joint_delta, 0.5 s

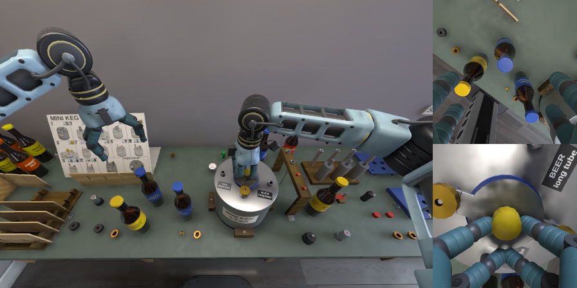R joints 95 35 -92 109 -84 89 67, 417 -81 954, -3 2 -100, -99 -12 2, 20, tips 18 -17 130, 19 20 130, -19 5 130, -19 -4 130. L joints 101 61 -78 108 -78 109 1, 433 260 1073, 0 0 -100, 66 -75 0, 86, tips 19 51 131, 19 -51 131, -19 -51 131, -19 51 131. Torso joints 666. Base. Head 0 45. Camera 134 1 1369, 71 0 -71, 0 -100 0

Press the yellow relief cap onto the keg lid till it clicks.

R489499491497488489497485t500531482i500454467m500461464r500539464 L500496499494499501498500t500501500i500500500m500501501r500499500 T499 B500500500
